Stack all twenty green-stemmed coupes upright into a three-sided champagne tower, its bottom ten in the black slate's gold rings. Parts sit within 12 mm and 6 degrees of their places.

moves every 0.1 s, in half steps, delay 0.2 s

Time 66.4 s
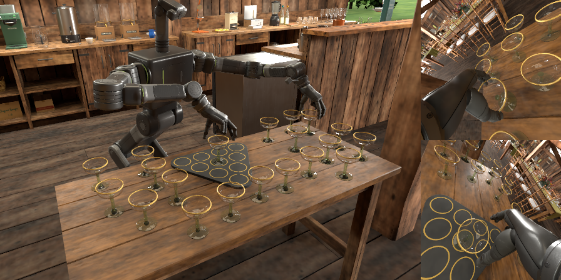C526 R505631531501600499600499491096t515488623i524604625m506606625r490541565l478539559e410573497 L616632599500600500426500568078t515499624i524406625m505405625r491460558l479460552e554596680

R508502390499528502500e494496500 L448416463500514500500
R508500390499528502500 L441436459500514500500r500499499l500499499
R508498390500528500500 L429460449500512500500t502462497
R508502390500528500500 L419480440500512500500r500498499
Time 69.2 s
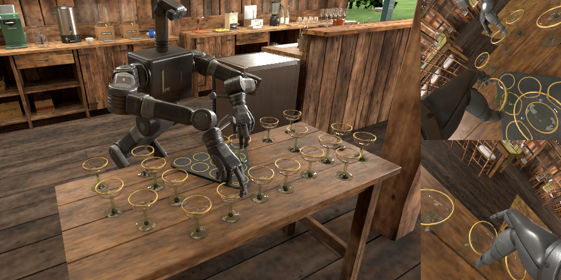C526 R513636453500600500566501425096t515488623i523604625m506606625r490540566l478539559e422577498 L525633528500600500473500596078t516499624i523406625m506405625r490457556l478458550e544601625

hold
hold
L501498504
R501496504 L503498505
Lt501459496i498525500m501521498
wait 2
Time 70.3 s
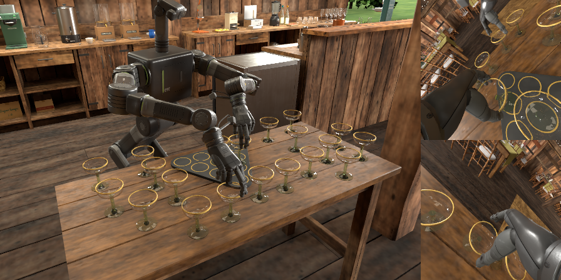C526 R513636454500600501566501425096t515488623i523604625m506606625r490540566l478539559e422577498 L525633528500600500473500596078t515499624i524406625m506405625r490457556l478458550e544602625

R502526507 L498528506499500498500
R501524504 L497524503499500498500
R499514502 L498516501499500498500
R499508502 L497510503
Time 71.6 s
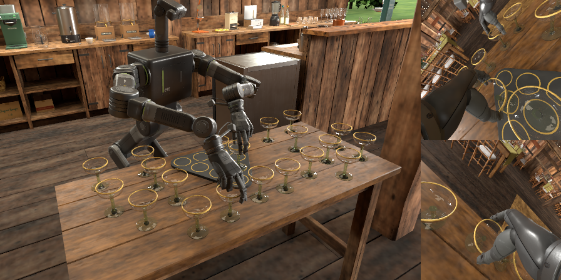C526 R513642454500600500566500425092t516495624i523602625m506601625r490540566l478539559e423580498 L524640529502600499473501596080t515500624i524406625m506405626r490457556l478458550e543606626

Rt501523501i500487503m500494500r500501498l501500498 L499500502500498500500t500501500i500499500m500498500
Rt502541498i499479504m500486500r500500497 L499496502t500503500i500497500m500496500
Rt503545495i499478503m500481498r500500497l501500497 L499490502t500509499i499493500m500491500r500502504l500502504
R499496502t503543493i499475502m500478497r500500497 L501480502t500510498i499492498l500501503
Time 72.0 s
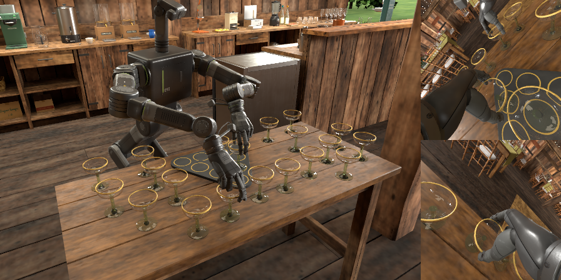C526 R513642454500600500566500425083t515501625i524600626m506595626r490540565l479540558e423580498 L524640529502600499472501596086t515503624i524402625m506402626r490457556l478458550e543606626

R499492502t503542494m500477497r500500497l501500498 L501468504t500507499i500494499r500502507l501502506
R499480502500498500500r500500497l501500498 L505456505i500498500r500500504l501501502
R501464504500494500500i498478502r500500497l500500498 L513452512r500500504l500500502e512470503
R502446509500490500500 L538460527r500500502l500500502
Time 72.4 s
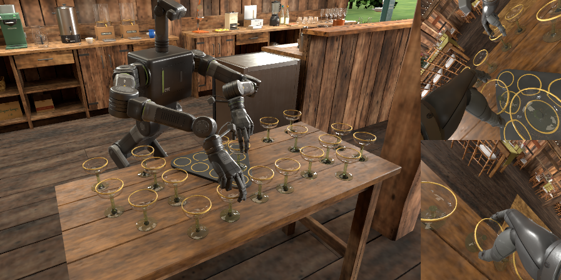C526 R513642454500600500566500425079t516502625i524598626m507595625r490540561l479540556e423580498 L525636529502600499472501596096t515513623i524393624m506394626r490459562l478460555e544604626

R502434517500486500500r500501497l500500498 L561474542r500500502
R504422536500484500500 L585490554501500502500r500500502
R507412556500484500500e485458500 L598498560l500500502
R509408573500484500500r500501499l500501499 L603502564501500502500r500501501
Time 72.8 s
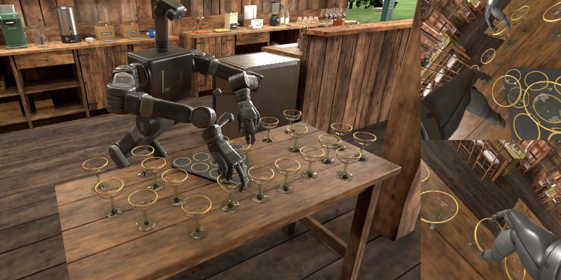C526 R513632456500600500571500430079t516502625i523598626m507595625r490540558l479540553e422577498 L533630534502600499472501596096t515513623i524396625m506394626r490459565l478460558e547600630

R509412579500484500500 L602504566499500502500
R510426584500484500500 L602504566l501501501
R511440588500484500500r499501499l500501499 L603504564499500502500e515494564
R512460599502484501500 L603502564e513490558
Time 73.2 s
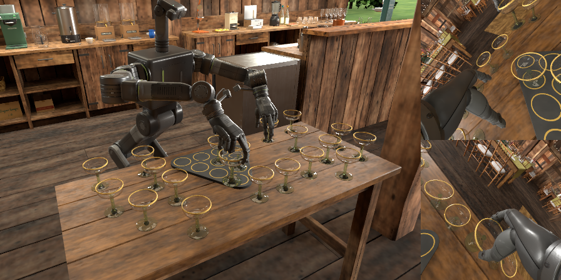C526 R515615470500600500579500438079t516502625i523598626m507595625r490541557l478541552e418568498 L553631547501600500472500596096t515513623i523396625m506394626r490460566l478460559e553600645

R513472611502484501500 L603504564
R515478618500484500500 L600504565
R516480621500482500500 L600504565
R515482618500484500500e526476509 L592504559
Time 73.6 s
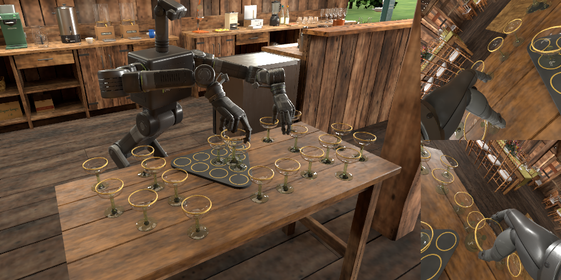C526 R517608490500600500585500447079t516502625i523598626m507595625r490542556l478541551e417564499 L574632559500600500472500596096t515513623i523396625m506394626r490460566l479461560e555599657

R516486616502484501500 L576504548
R514492616502484501500 L553508533
R513496618502484501500 L537510525
R513498618500484500500 L521510514
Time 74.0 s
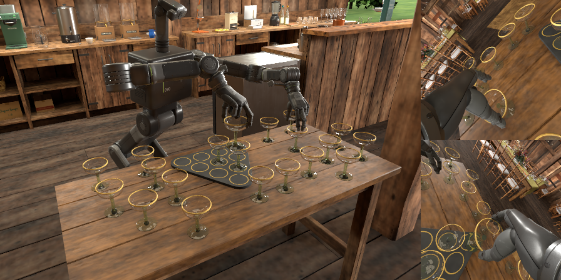C526 R521605513500600500590500457079t516502625i523598626m507595625r490542556l478541551e421560500 L591633571500600500472500596096t515513623i523396625m506394626r490460566l479461560e555599664

R514500614500484500500 L511506507
R512504605500484500500 L503502503
R509508594500484500500
R507508572500486500500
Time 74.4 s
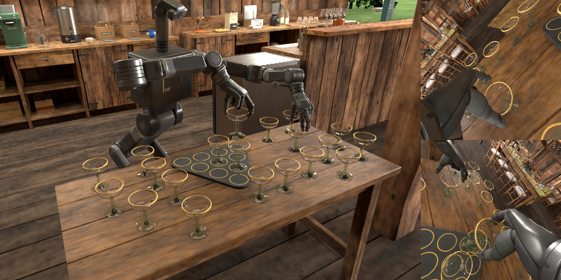C526 R523605536500600500595500467079t516502625i523598626m507595625r490542556l478541551e430557503 L595635573500600500472500596096t515513623i523396625m506394626r490460566l479461560e555599665

R504508555502488501500
R503504536502490501500e517498507
R500502521e511496507 L496498499
R499500510
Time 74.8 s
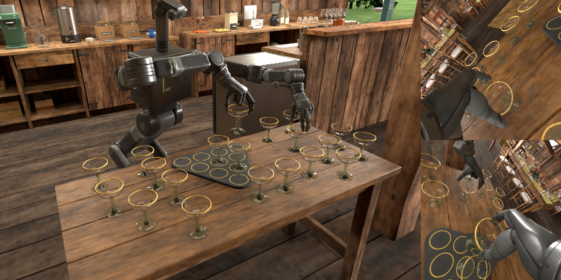C526 R525608551500600500597500476079t516502625i523598626m507595625r490542556l478541551e438557507 L596635573500600500472500596096t515513623i523396625m506394626r490460566l479461560e555599665

R497500503
R498498501501500498500
R496496499
hold
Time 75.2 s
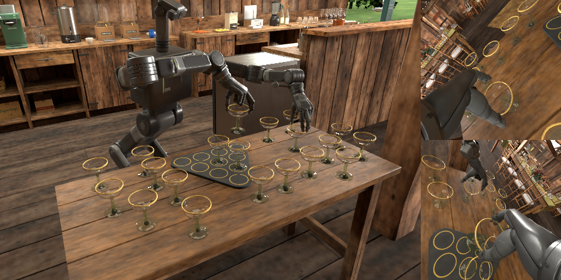C526 R525608552500600500597500478079t516502625i523598626m507595625r490542556l478541551e439556508 L596635573500600500472500596096t515513623i523396625m506394626r490460566l479461560e555600665

hold
hold
R497498497 L494496498
hold
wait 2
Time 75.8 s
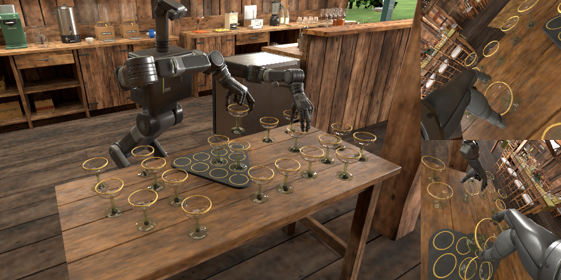C526 R525608552500600500598500478079t516502625i523598626m507595625r490542556l478541551e439556507 L595635573500600500472500596096t515513623i523396625m506394626r490460566l479461560e555600665

R496508499498500499500 L496510499
R496522499496500499500 L496522499
R496544501494500498500t503543494i499479502m499477498r500501499 L496530499
R498558499494500498500 L496526499
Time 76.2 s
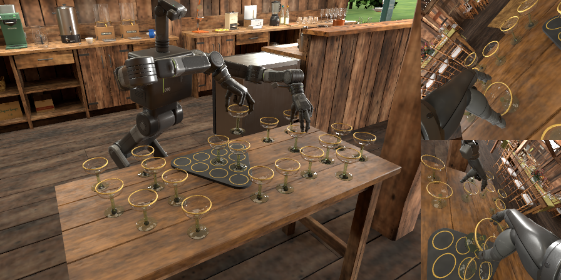C526 R525610552500600499597500478079t516502625i523598626m507595625r490542556l478541551e439557507 L595638573500600500472500596096t515513623i523396625m506394626r490460566l479461560e555601665

R496578501 L496520501
R498588499 L498512501
R496586501 L498504501
R498572499
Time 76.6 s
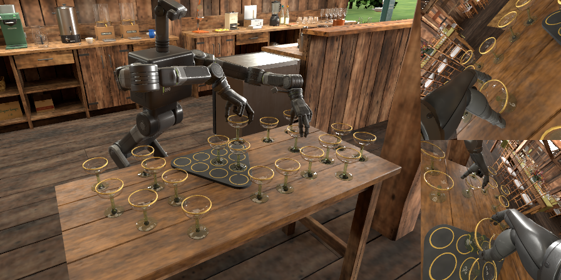C526 R525623552501600497597499478079t516502625i523598626m506595626r490543556l478542551e441562507 L595642573500600500472500596096t515513623i523396625m506394626r490460566l479461560e555602665

R498554501
R498542499
R496526499
R496514499
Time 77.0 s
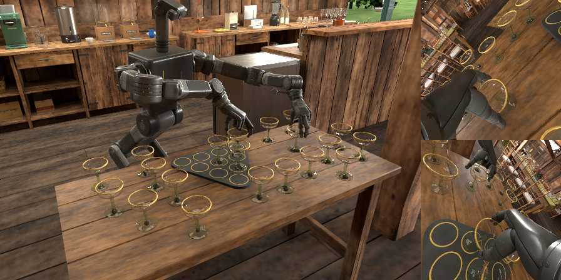C526 R525637552501600497598499478079t516502625i523598626m506595626r490543556l478542551e443571506 L595643573500600500472500596096t515513623i523396625m506394626r490460566l479461560e554603665

hold
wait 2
R498502499t501522500i500490502m500488500 L498498499t500494502i500506501m500506500
Rt501500500i500499500m500499500 Lt500489502i500511501m500511500
Rt500499500i500501500m500501500 Lt500488501i500501500m500511499
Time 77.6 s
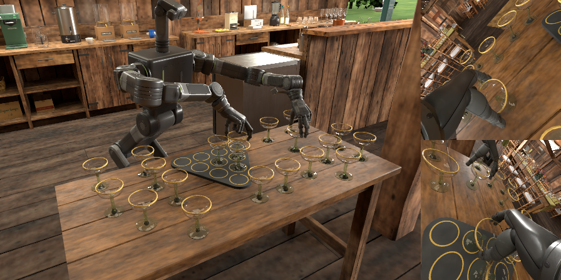C526 R525640552501600497597498478079t516502625i523598626m506595626r490543556l478542551e443574506 L595643573500600500472500596096t515513623i523396625m506394626r490460566l479461560e554603665

Rt500499500i500501500m500502500 Lt500502499i500495498m500511499
Rt500499500i500501500m500502500 Lt500494501i500500501m500501500l500500499
Rt500499500i500501500m500503500 Lt500477503i499511503m500507501r500500498l500500498
R498496501t500491499i500503499m500508500r500499504l500499503 Lt501456500i499521503m500513499r500500497l501500497
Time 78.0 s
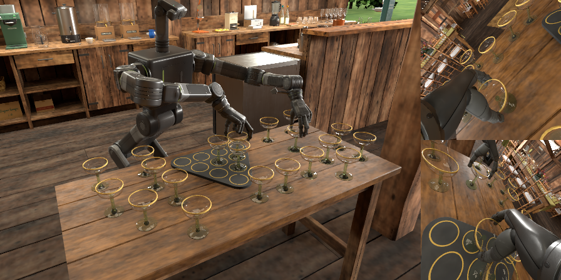C526 R525640552501600497597498478085t516499624i523601625m506597626r490543556l478542551e443574506 L595643573500600500472500596087t515504624i524399625m506405625r490460566l479461560e554603665

R498490501t500487498i501504499m500508500r500499503 Lt502456498i499522502m500518498r500500497
R498480499t499490499i501504499r500498507l501498506 L498496499t502457496i498524501m500520497r500500497l501499497
R499470498t499497499i500502499r500499504 L499492502r500500497
R500460494l500500503e494472500 L498482501502506499500i498523501m500521497r500500497l500500498
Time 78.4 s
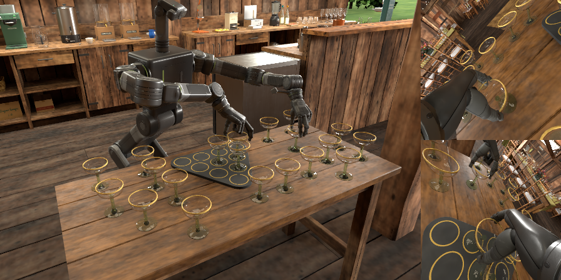C526 R525640552501600497597498478096t516490624i523605625m506604626r490542558l478541553e443574506 L595642573500600499472501596082t515500625i524400626m506406626r490460563l479461557e554603665

R499454487500502500500i500499500r500500502l500500502 L496466499502512499500m500522497r500500497l500500498
R503458466500504500500r500499503 L488452497500522500500
R508472440502506501500r500500502 L480444499500528500500i498520502m500523497r500499497l500499498e507474489
R515486415502512501500r500500502l501500501 L455438496500532500500e507474496
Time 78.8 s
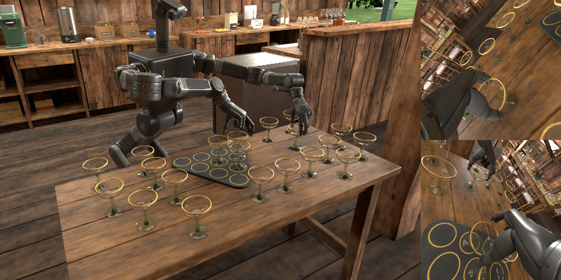C526 R525633551501600497597498477096t515488623i523602625m506606626r490541563l478540558e442569506 L595640573500600501476500597078t515497625i524404626m506405626r490460560l479461554e555601665

R519494400502516499500 L429438493500532500500e506478502
R519498395502516499500 L407442493500534500500r499499499l500499499
R517498395502516499500 L398442493500534500500
R517498393502516501500 L390444492502534501500
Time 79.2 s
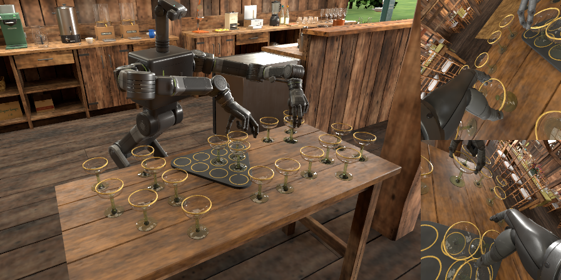C526 R529629536500600498595499470096t515488623i523601626m506606626r490540566l479539559e437568504 L587629572500600500497500600078t516498625i524403626m506405626r490460557l479460552e556597664

R519500395502518501500 L390444492501532502500t501461496r500499499l500499499
R521502396502518501500 L391444491501532502500
R521506396500518500500 L391444491499532502500
R519508395498516499500 L391446491499534502500
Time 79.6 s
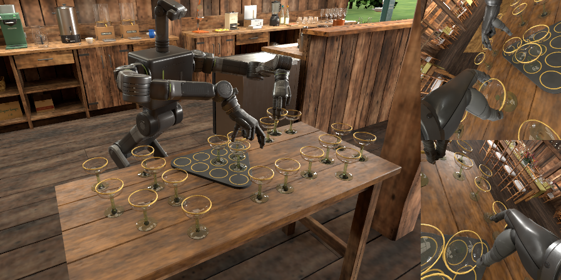C526 R533629514500600500592500460096t515488623i523601626m506606626r490540566l479539559e435570502 L566618570501600501520499598078t515498625i524403626m506405626r490459557l478459552e556594664

R518510397498516499500 L392450493499534502500
R517508407499516498500 L394462494500534500500e498484462
R515510423499518498500 L392478493502532501500e496490462
R509510444499516498500 L390490492501532502500e493498457
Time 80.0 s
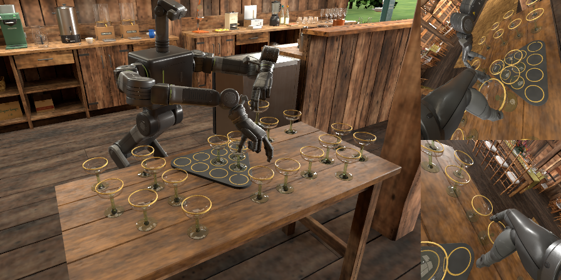C526 R537631493499600500586501449096t515488623i523601626m506606626r490540566l479539559e438573503 L545608568500600500542500591078t515498625i524403626m506405626r490458556l478458551e557592658

R506512464498514499500 L386498493499534502500e491506452
R501512480 L394504494499534502500
R501508490498504499500 L408508495500532500500
R501502496 L428508497500528500500
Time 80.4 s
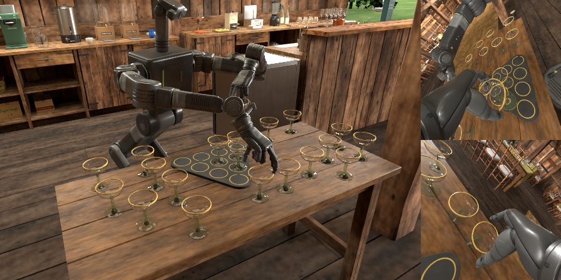C526 R540634481500600500580500440096t515488623i523601626m506606626r490540566l479539559e442576505 L523605566500600501561499579078t515498625i524403626m506405626r490458556l478458551e556591650

R500498500500502500500 L443508497499526502500
L463506498499518502500
L477504500
L489500501500504500500
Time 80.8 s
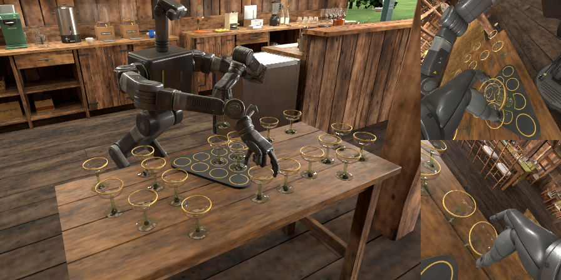C526 R540635479500600500579500439096t515488623i523601626m506606626r490540566l479539559e443577506 L508607565500600501576499565078t515498625i524403626m506405626r490458556l478458551e553593642

L495498503
L499496502500500500500
hold
hold
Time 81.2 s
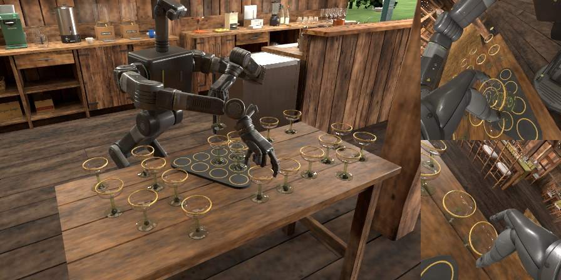C526 R540635479500600500579500439096t515488623i523601626m506606626r490540566l479539559e443576506 L505608564500600501579500561078t515498625i524403626m506405626r490458556l478458551e553593640

L499498502
hold
R499498504 L501500504
hold
Lt500461496m501523497r500499500
hold
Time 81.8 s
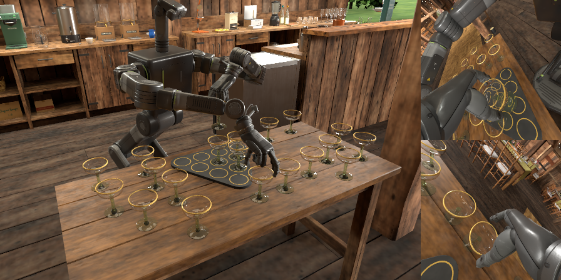C526 R540635479500600500579500439096t515488623i523601626m506606626r490540566l479539559e443576506 L505608564500600501579500562078t515498625i524403626m506405626r490458556l478458551e553593640

R499496502
hold
hold
R499506502 L499506504498500499500
R499518502 L498516508494500498500
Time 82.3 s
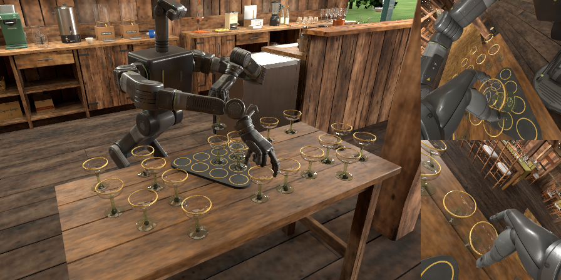C526 R541635479500600500579500439096t515488623i523601626m506606626r490540566l479539559e443576506 L505608564500600501579500562079t515498625i524403626m506405626r490457556l478458551e553594641

R499528504 L498536508492500500500
R501528504 L496554507490500499500
R501520502499500498500 L498572506
R499514502 L499584504496500499500
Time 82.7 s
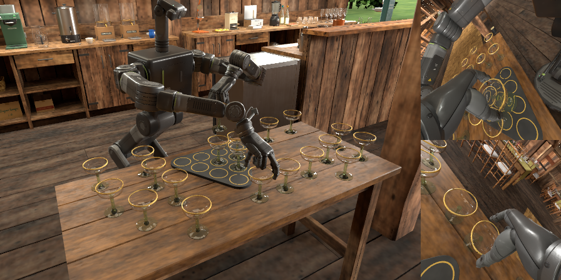C526 R541639479500600500579500438096t515488623i523601626m506606626r490540566l479539559e444578506 L505612565500600498579501561079t515498625i524403626m506405626r490457556l478458551e553596643

Ri500505499 L499584502
R498502501i500505498 L498576501e492536521
L498560501e494526515
Ri500501500 L499546502t502461496
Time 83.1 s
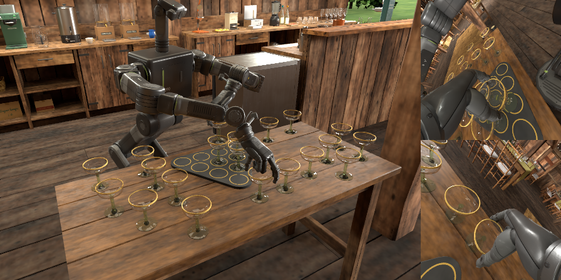C526 R541642479501600500579499438096t515488623i524603625m506606626r490540566l479539559e444580506 L505628565501600495579503562079t514498625i524403626m506405626r490457556l478458551e551606648

L499530502
L499516502
L498506501
hold
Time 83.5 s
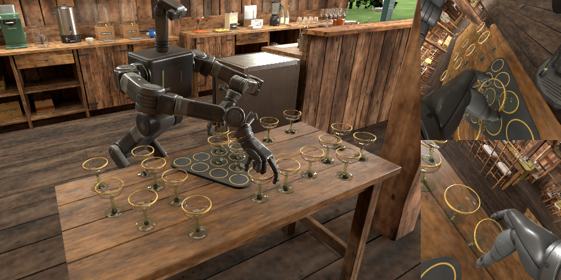C526 R541643479501600500579499438096t515488623i524607624m506606626r490540566l479539559e444580506 L505639565501600495579503561079t515498625i524403626m506405626r490457556l478458551e550611651

hold
L500500500
Rt500502501i500499500 Lt503463498m500522498
Rt500512502i500494502m500494500 Lt501482501i499509502m500511500
Rt500516502i500489501m500489500 Lt499500500i500500501m500500501
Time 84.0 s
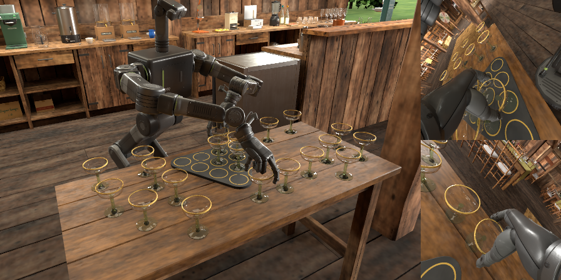C526 R541642479501600500579499438096t515488623i524606624m506606626r490540566l479539559e444580506 L505640565501600494579503562078t515498625i524404626m506405626r490457556l478458551e550611651

Ri500486501m500489500 Lt499500500i500499500m500499500
Rt500498500i500498500m500489500 Lt499501500m500498500
Rt501516501i500496502m500496500r500500499l500500499 Li499502500m500498499
Rt502535499i499489503m500490500r500500497l500500497 Lt500500501i499500500m500496500
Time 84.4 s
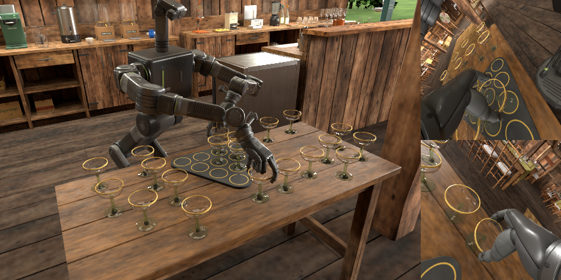C526 R541643479500600500579499438083t515498624i524596625m506596626r490540566l479539559e444580506 L505640565500600494579503561085t515502625i525399626m506404626r490457556l478458551e550611651

Rt502548495i499480503m500485499 L501500502t501507499i499496499m500491500r500501504l500500502
Rt502542495i498476502m500481498r500500497 L501498502t501509498i500494498m500492500l501502505
R498496501t503542493i498472501m500478497r500500497l501501498 L499490502t501509497i500494498r500503505l501503505
R498492501l501501498 L499478502t500503499i500495498r500501505l501502505
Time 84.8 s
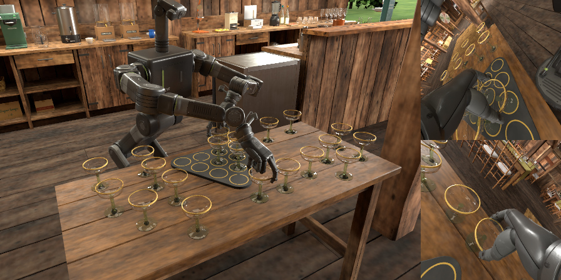C526 R541642479501600500579499439080t515504625i524600626m506596626r490540563l479539557e444580506 L505640565501600494579503561095t515508624i524398625m506397626r490458558l478458552e550611651

R498484501i498475501r500500497l501501498 L499466502i500498500r500501505l500500503
R499474502500498500500r500501497l500500498 L503456505r500499503l500500502
R495464503500494500500 L513458512502496501500i500501500r500500502l500500502
R489454503499492502500i497477501r500501498l500500498 L530464519502490501500
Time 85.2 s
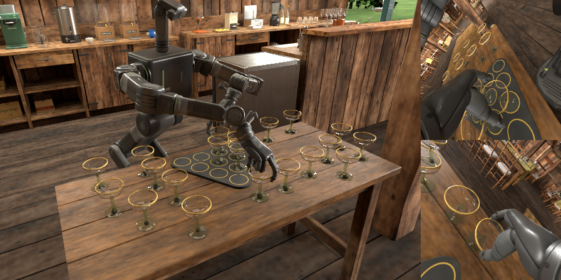C526 R541640479500600500579499439078t515503625i525597626m506595626r490540559l479540554e444579506 L505634565501600494579503562096t515513623i524394624m506394626r490460565l478460558e551609650

R471454507499492502500 L548476528504480501500
R451462513502492501500 L565486537504472501500
R426474521502492501500t503542494i498478501r500501498l500501499 L577494544503464503500
R409482529500490500500e409480471 L581498545504464501500
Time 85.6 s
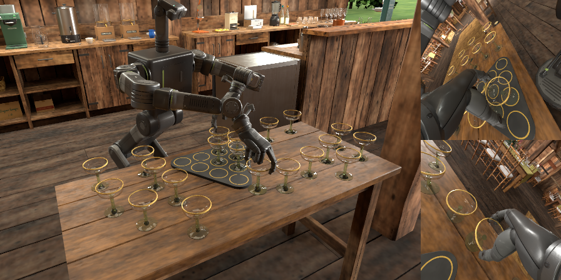C526 R537634480500600500582500443078t515503625i524597626m506595626r490541557l479540552e441576505 L512629569501600496573502569096t515513623i524394624m506394626r490460566l478461559e553606654

R405488544500490500500t502541494m500480497l500501499e405482476 L579502545504464501500
R410490556500492500500e409486483 L580504543504464501500
R420490571502492501500t502540495i498479502m500481498r499501500e420490490 L581506545504464501500
R432488583502490501500t501539495 L585506546502464499500
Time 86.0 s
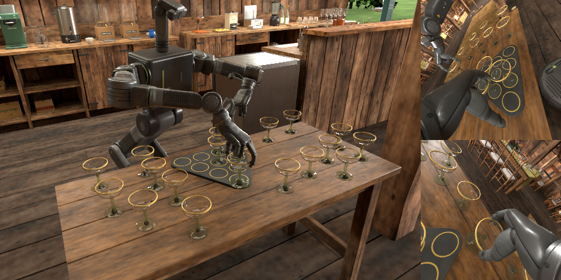C526 R520630486500600499585500448078t516503625i524596625m506595625r490542556l478542551e423572499 L528629578500600499553501585096t515513623i524394624m506394626r490460566l479461560e554604669

R447488593502490501500t501538495i498480501 L581506545501464498500
R460492599501492502500t501539495i498479501m501481498 L581506545500464500500
R473496590501492502500i498478501 L581506545500464500500
R484500574499490502500 L583506546500464500500
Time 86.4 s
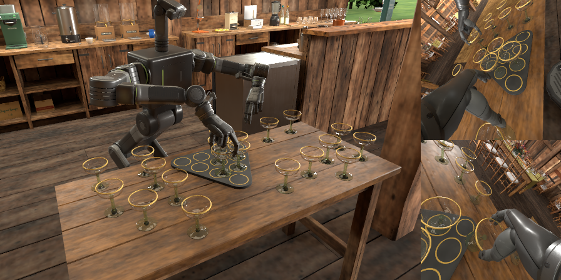C526 R507629502501600500588499453078t515503625i524596625m506595625r490543556l478542551e409570497 L545631588500600500530500595096t515513623i524394624m506394626r490460566l479461560e552602683

R492508550500492500500i497480501 L574506541500464500500
R495514532502492501500 L563506536501464498500
R496516515502494501500t501537496i497481502 L546508527501468498500
R498514508 L530510519501472498500e494490521
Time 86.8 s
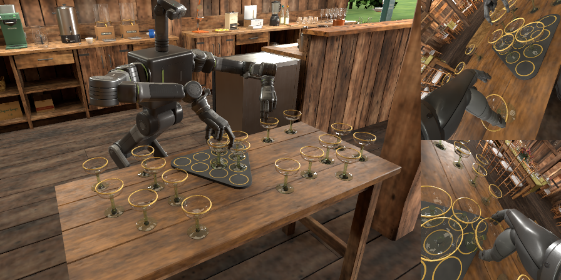C526 R504630516500600500591500458078t515503625i524596625m506595625r489543556l478542551e408570497 L561632596499600500505500600096t515513623i524394624m506394626r490460566l479461560e549599694

R499510504m501482499 L520510512500478500500e498490516
Re502496501 L511508507500486500500e498498508
R498496501t501539495i498478501m501481498 L505504504500494500500e499500504
R498494501t502540495m500480498
